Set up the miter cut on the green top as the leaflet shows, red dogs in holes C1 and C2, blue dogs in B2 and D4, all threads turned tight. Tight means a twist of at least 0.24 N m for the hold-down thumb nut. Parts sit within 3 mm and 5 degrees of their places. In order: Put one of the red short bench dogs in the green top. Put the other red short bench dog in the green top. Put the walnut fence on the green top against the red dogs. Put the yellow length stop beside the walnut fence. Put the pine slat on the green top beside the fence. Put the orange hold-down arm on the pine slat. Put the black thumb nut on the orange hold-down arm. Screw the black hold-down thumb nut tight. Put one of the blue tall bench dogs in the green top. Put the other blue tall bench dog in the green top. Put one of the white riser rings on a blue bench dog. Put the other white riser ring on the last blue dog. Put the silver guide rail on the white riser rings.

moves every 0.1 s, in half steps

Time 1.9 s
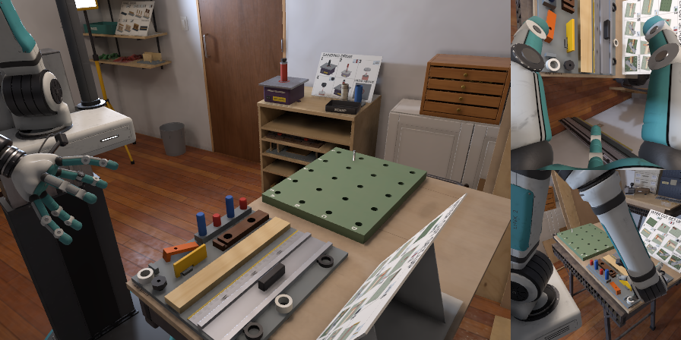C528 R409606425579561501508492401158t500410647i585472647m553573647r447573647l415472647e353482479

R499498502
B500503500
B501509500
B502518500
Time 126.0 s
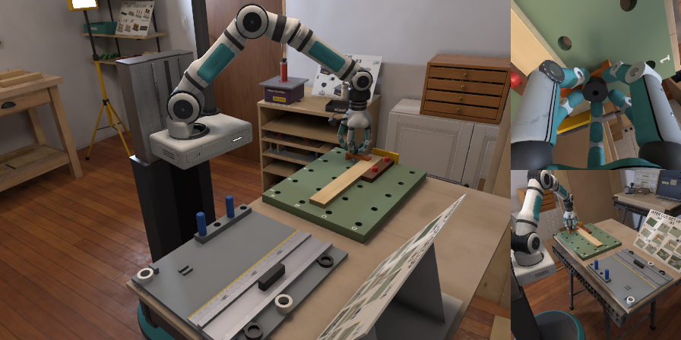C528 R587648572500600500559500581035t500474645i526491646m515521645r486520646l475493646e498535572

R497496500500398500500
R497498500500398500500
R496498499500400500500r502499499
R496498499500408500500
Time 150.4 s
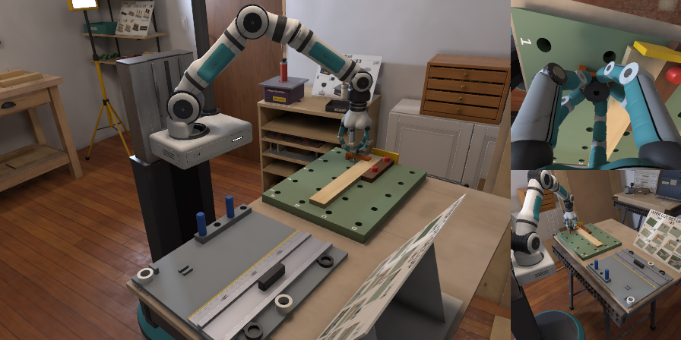C528 R587649572500600500508500400032t500477646i520487646m522513645r493523646l479493646e499535572

R498496499m499501500r499501500
R498496499t500500499i500501499m499501500r498500500
R497494500t500498499i502501499m500503499r497502499l498499499
R497484500t500498499i503501499m500504499l498498499
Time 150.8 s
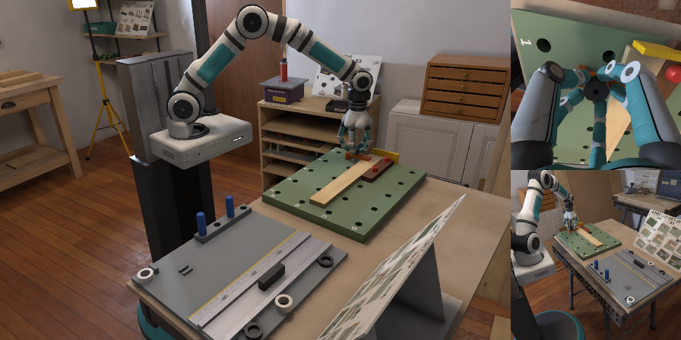C528 R587648572500600500507500400035t500475645i522487646m522515645r491524645l477492645e498535572

R497474500l498498499
R497466500m501501500r499501500l499499500
R497462500t500499501i503501501m498503501r496500501l498500501
R497466500t500498501i503502501m497505501r495499501
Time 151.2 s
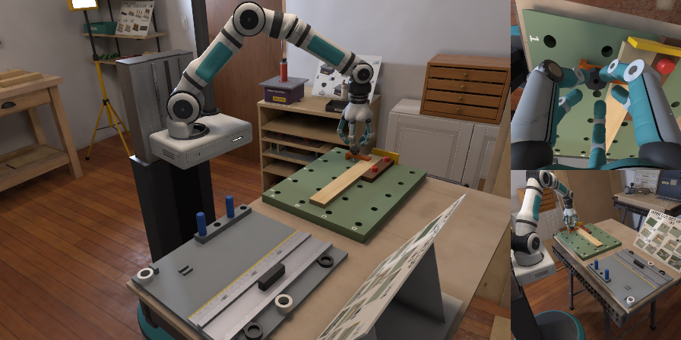C528 R587641572500600500507500400039t500473645i525488645m521518645r488525645l475491645e496533572

R497474500t500498501i503503501m496505501r495499501l498500501
R497484500t500498501i502502501m497504501r496499501l498500501
R497492500
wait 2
Rt500497501i505499502m502503501r498502501l495499502
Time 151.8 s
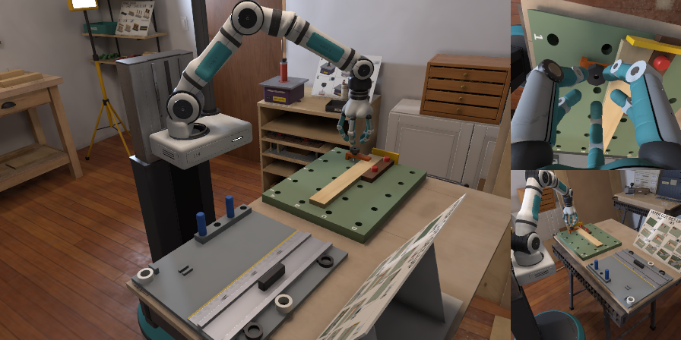C528 R587639572500600500507500400042t500471647i527490647m517523646r484524646l473491646e495532572

Rt500482505i519494504m510514505r489514505l481494505
Rt500460505i557482500m521530505r478529505l442482500
Rt500449500i575476485m531543500r469542500l425476485
Rt500457495i564480480r475535496l436479479
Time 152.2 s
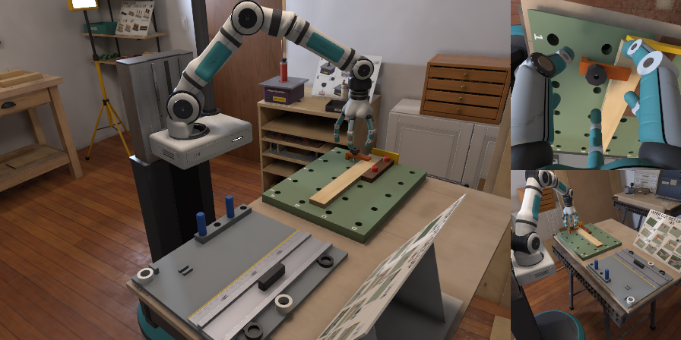C528 R587639572500600500507500400090t500445652i560480652m530542652r470542652l440481652e495532572

Rm517524494r482524494
Rt500489497i516495488m508511496l485495489
Rl494498495
Rl496499497
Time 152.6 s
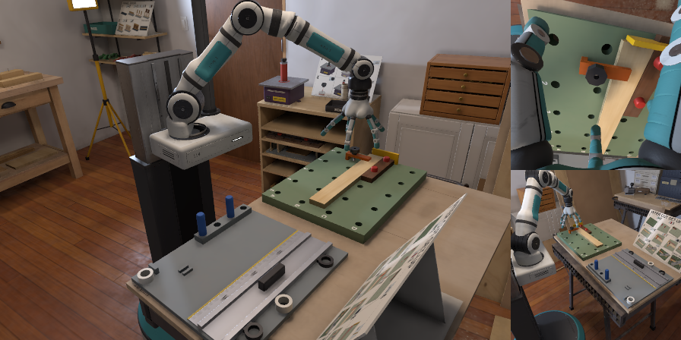C528 R587639572500600500507500400158t500410647i611464631m552572647r447572646l390464631e495532572

Rr500501500
R491496493t500507500m498497500r503497500
R482494481500504497500t500510500m496494500r505494500
R471492466499508494500t500512500m494492500r506491500
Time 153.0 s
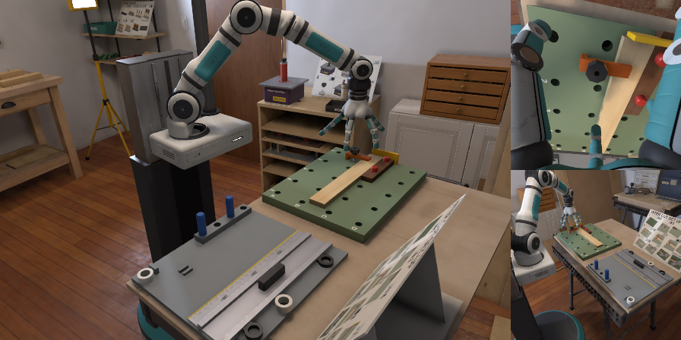C528 R586639570501600500506500400155t500416647i612464629m551570647r450569647l387463629e493531572

R458492454499510489500t500509500m494491500r506491500
R444490442496514479500t500507500m494491500r506491500
R431488430495518471500t500505500m494491500r506491500
R420488421494522462500t500505500m493491500r507491500
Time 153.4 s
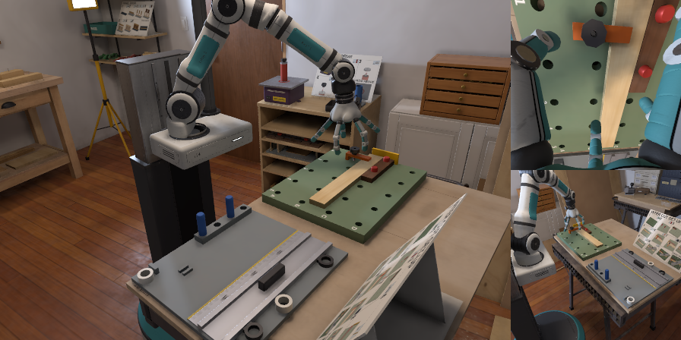C528 R575637557515599497495498400130t500426647i613464629m543559647r457559647l387463629e479521568

R410488413493528454500t500505500m493491500r507491500
R404488411493530454500t500507500m493491500r507491500
R403488413494532459500t500507500m493491500r507490500
R404488416497534472500t500508500m493491500r507490500
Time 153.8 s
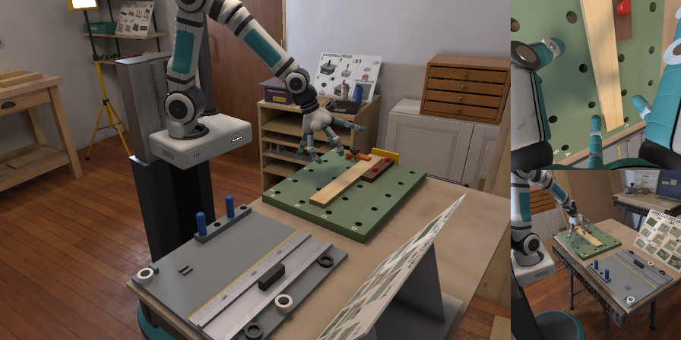C528 R556634538545588486472499404108t500433647i613464629m535548647r465548647l387463629e454513568

R402488417500536484500t500508500m493491500r507490500
R401488419502536494500t500509500m493490500r507490500
R397488421504536501500t500508500m493490500r507490500
R393488425505538504500t500508500m493490500r507490500
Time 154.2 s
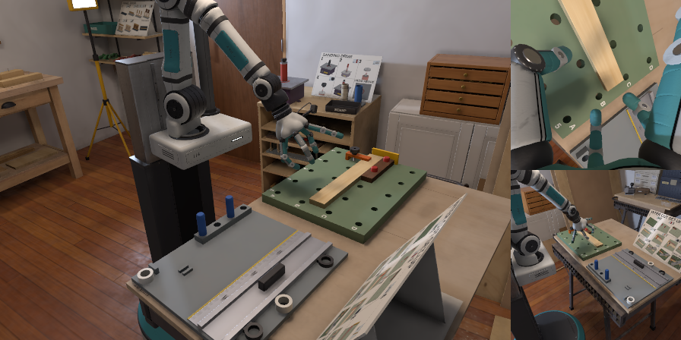C528 R535632520547585476448504415082t500444647i613464629m527537647r473536647l387463629e439511572

R391488428505538507500t500509500m493490500r507490500
R388488432507538513500t500511500m493490500r507490500
R387488436511538519500t500511500m493490500r507491500
R385486439513536523500t500511500m496495500r503496500
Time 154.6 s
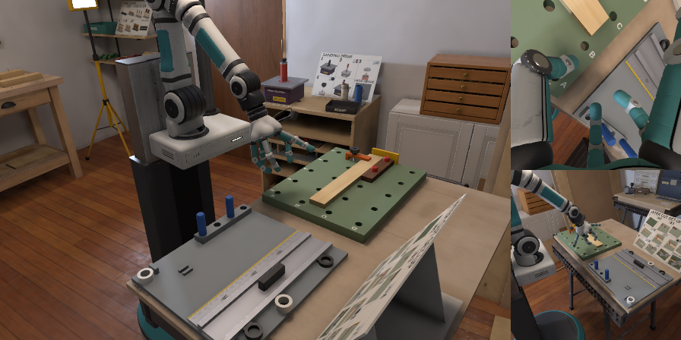C528 R511630506532590470426504433056t500456647i613464629m519526647r481525647l387463629e431512579

R384486441514534524500t500511500m496495500r503496500
R388488444515530520500t500511500
R393492448514526514500t500507500
R408502455511522509500t500507499
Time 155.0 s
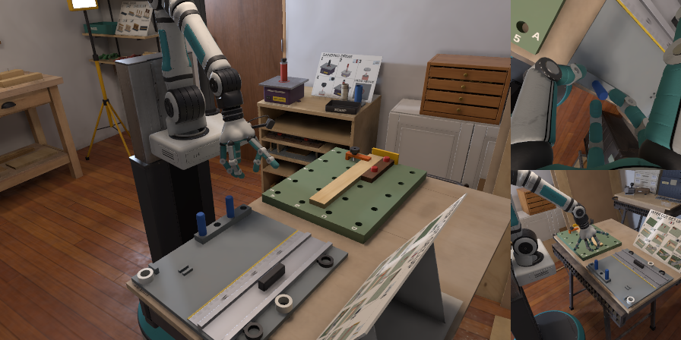C528 R489628496516595474414501449042t500467647i613464629m516522647r484522647l387463629e432512582

R428520466506516505500t500503499m499498499r501498499
R455532477503510502500t500504500m500500499r500500499
R480536489500506503500t500502500
R495528496m501501500r500501500
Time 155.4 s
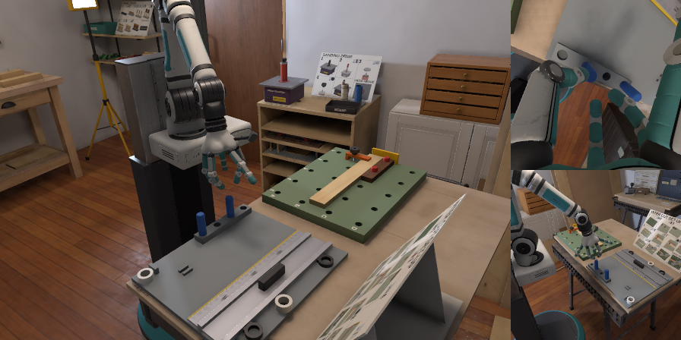C528 R476634489511597476409501459037t500473647i613464629m515521646r485521646l387463629e436511578

hold
R498500499500500500500
hold
hold
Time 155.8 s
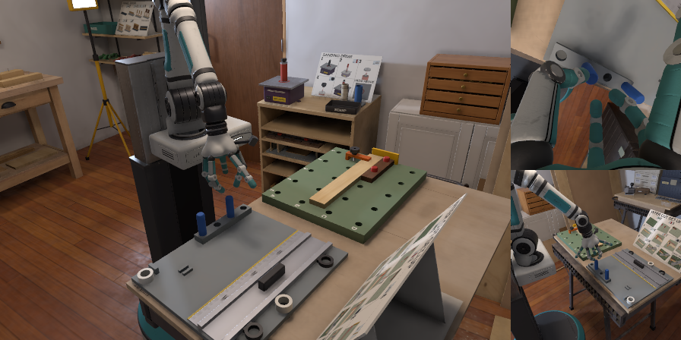C528 R476635489511597476409500459037t500473647i613464629m516521646r485522646l387463629e436511576

R500516500
R500532500
R498542499
R498540499
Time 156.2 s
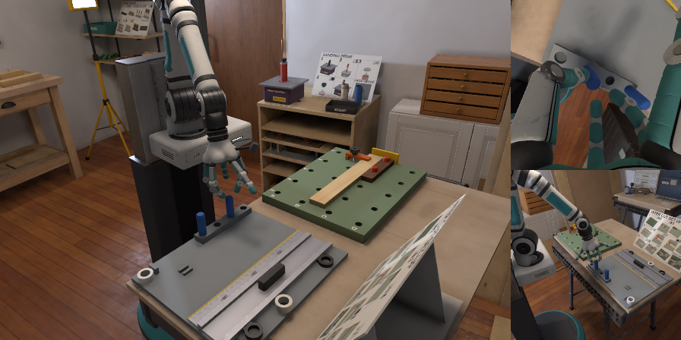C528 R476640489511597476409500459037t500473647i613464629m516521646r485522646l387463629e438511572

R499534502
R499524502
hold
R498502499
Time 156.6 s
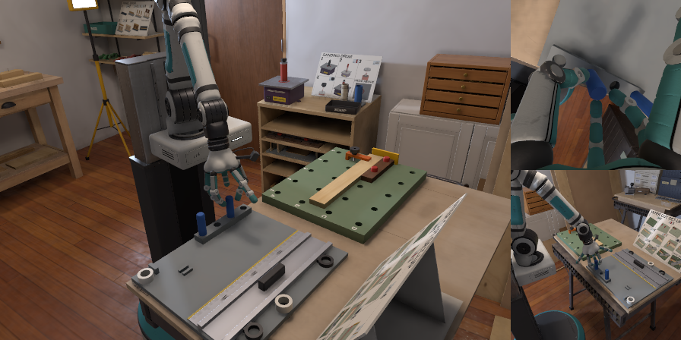C528 R476647489511597477409500459037t500473647i613464629m516521646r485522646l387463629e440511567

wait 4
R500500500
hold
hold
hold
Rt500504500m498498500r501498500
Rt500505500m497496500r502496500
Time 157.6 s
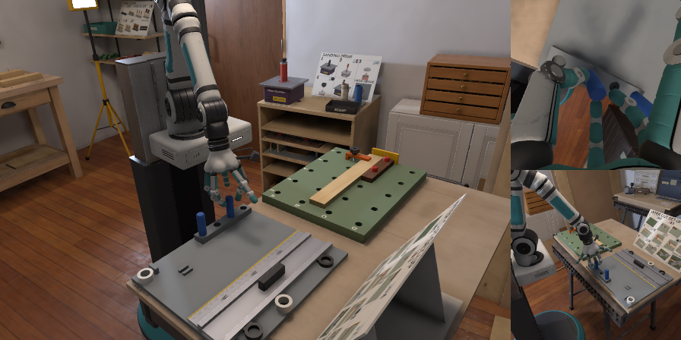C528 R476647489511597476409500459036t500474647i613464629m516521646r485522646l387463629e441511566

Rt500505500
Rt500505500m497496500r502496500
Rt500505500m497496500r503496500
Rt500505500m497496500
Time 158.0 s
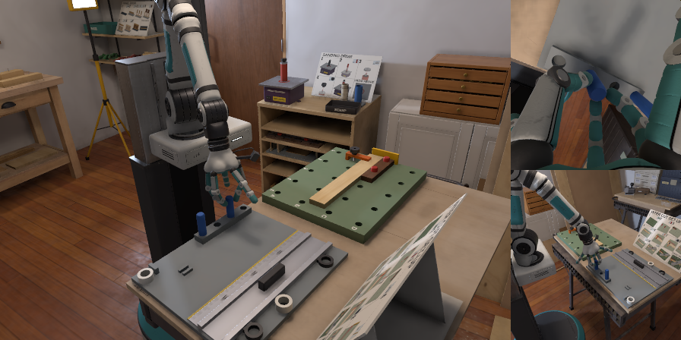C528 R476647489511597476409500459025t500480647i613464629m512517647r487517646l387463629e441511567

Rt500505500m497496500r503496500
Rt500500499m500499500r503496500
Rt500500499r503496500
Rt500507497m496495497r503497498
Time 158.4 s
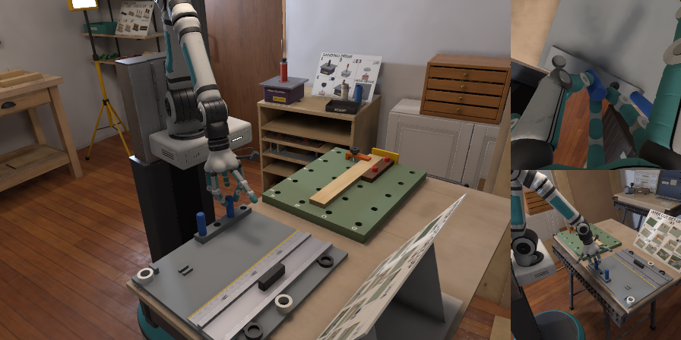C528 R476647489511597476409500459021t500481647i613464629m512515647r490514647l387463629e441511567

Rt500519491i496501504m490488492r507491493l503501503
Rt500524486i494502505m487483488r510486489l507502506
R500496500i494502505l507502506
R498492499t500520487i494502505m489482488l507502506
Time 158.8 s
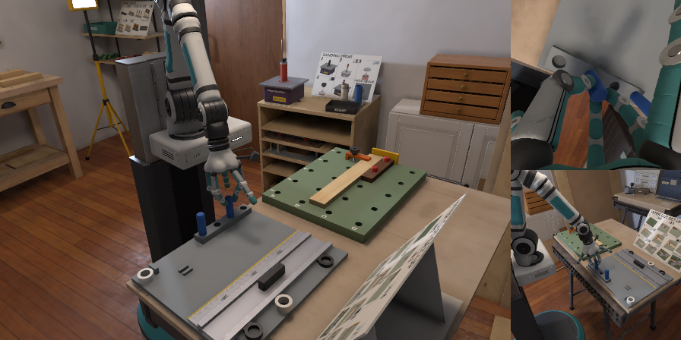C528 R476647489511597476409500459017t500485646i607465634m510515647r490513646l392465634e441511567

R497484500i494502505l506502505
R497476500i494502505l506502505
R499472502i494502504r511486489
R500472500t500521486i495501503m489481487r511485488l503501502
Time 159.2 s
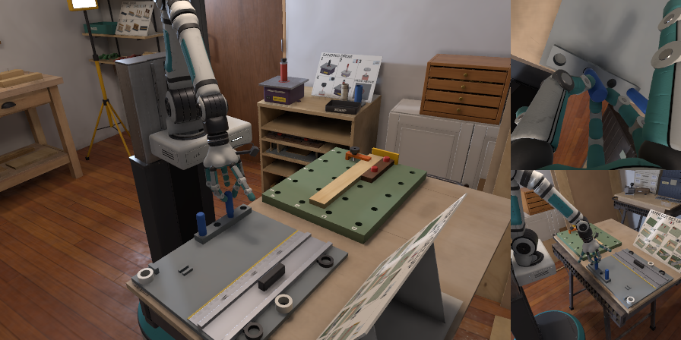C528 R476643489511597476409500459017t500485646i602467638m510515647r490513646l398467638e439511571

R497480500t500524484i497501502m487479485r513483486
Rt500526482i496501503m486477483r514481485
R498498499t500527480i496502503m485477482r514480484l502501501
Ri498501501l503501502
